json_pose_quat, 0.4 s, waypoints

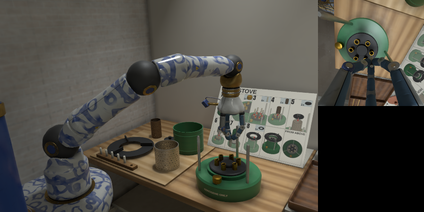R 431 -433 173, 0 1 -100, 89 -46 -1, 4, tips 0 -8 146, 9 6 146, -10 6 146. Base. Camera -467 -661 559, 84 48 -27, 48 -88 -7
{"arm": {"position": [0.431, -0.433, 0.173], "rotation": [0.006, -0.854, -0.521, -0.003], "gripper": 0.004, "thumb": [0.000, -0.008, 0.146], "index": [0.009, 0.006, 0.146], "middle": [-0.010, 0.006, 0.146]}, "base": [0.000, 0.000, 0.000]}

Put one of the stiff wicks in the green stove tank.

{"arm": {"position": [0.433, -0.438, 0.162], "rotation": [0.001, -0.854, -0.521, 0.002], "gripper": 0.000, "thumb": [0.000, 0.004, 0.139], "index": [-0.006, -0.003, 0.137], "middle": [0.007, -0.004, 0.136]}}
